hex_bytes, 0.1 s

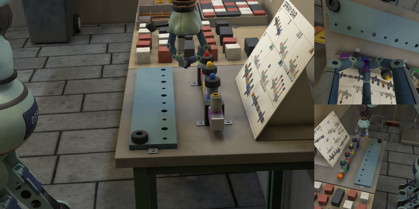R 55 485 1319, 0 100 1, 28 -1 96, 11, tips 0 -14 132, 11 6 132, -12 7 131. Base. Camera 647, -2 41 91, 100 4 0

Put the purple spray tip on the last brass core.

71D75280080480478FFFF800800800800800800800800800800800800
